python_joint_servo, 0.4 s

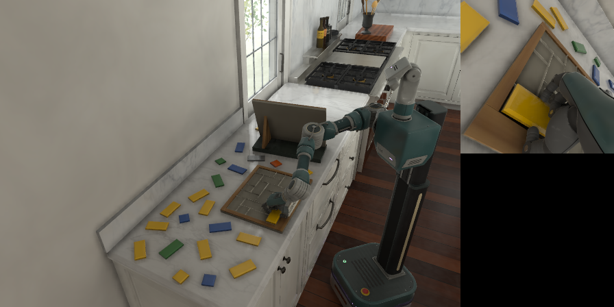R joints 88 -4 -101 56 -120 96 -77, 645 52 19, -10 -10 -99, 71 -71 0, 26, tips 16 19 107, 16 75 108, 6 45 63, -10 42 56, -22 41 51. Torso joints 712. Base. Camera 1061 1111 1110, -18 -81 -55, -96 26 -6
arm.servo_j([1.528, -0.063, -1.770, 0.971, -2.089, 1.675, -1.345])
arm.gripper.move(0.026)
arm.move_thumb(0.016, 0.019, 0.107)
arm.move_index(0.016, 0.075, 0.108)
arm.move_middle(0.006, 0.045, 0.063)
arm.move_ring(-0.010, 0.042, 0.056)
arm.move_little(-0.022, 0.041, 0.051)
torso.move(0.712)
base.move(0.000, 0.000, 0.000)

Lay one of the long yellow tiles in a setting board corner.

arm.servo_j([1.501, -0.070, -1.737, 0.949, -2.132, 1.682, -1.361])
arm.gripper.move(0.010)
arm.move_thumb(0.017, 0.034, 0.103)
arm.move_index(0.019, 0.060, 0.102)
arm.move_ring(-0.011, 0.042, 0.056)
arm.move_little(-0.021, 0.040, 0.051)
